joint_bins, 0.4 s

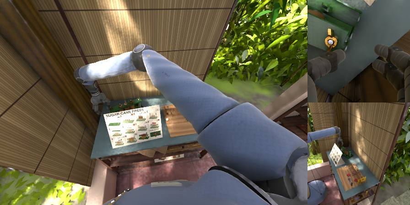R joints 93 -12 -114 62 -70 14 38, 801 278 167, -1 -1 -100, -61 80 0, 50, tips 0 -36 176, 15 37 178, -15 37 178. Torso joints 865. Base. Head -13 46. Camera 137 -17 862, 68 -15 -72, -22 -98 0

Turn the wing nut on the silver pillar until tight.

128 135 128 130 127 127 129 90 128 126 129 128 128 128 128 128 128 128 128 128 128 128 128
